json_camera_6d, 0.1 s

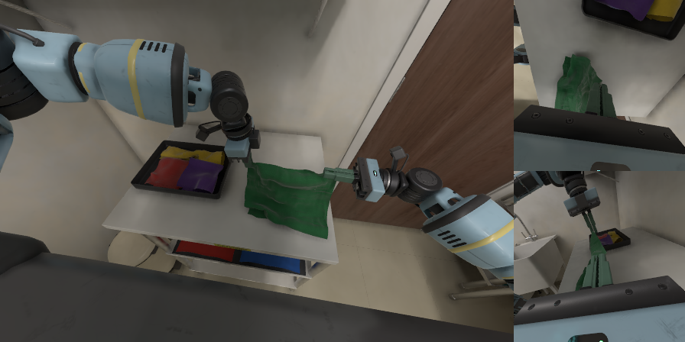R 196 6 471, -97 -15 21, 25 -74 63, 2. L -24 -25 495, 15 55 82, 15 -83 53, 2. Base. Head 8 50. Camera 517, 0 -65 -76
{"right": {"position": [0.196, 0.006, 0.471], "rotation": [-0.060, -0.659, -0.750, 0.254, -0.736, 0.627], "gripper": 0.002}, "left": {"position": [-0.024, -0.025, 0.495], "rotation": [-0.978, -0.042, 0.202, 0.146, -0.832, 0.535], "gripper": 0.002}, "base": [0.000, 0.000, 0.000], "head": [0.146, 0.867]}

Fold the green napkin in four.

{"right": {"position": [0.199, 0.000, 0.495], "rotation": [-0.060, -0.660, -0.748, 0.279, -0.731, 0.623], "gripper": 0.000}, "left": {"position": [-0.021, -0.031, 0.517], "rotation": [-0.978, -0.043, 0.203, 0.147, -0.834, 0.532], "gripper": 0.001}, "base": [0.000, 0.000, 0.000], "head": [0.146, 0.867]}
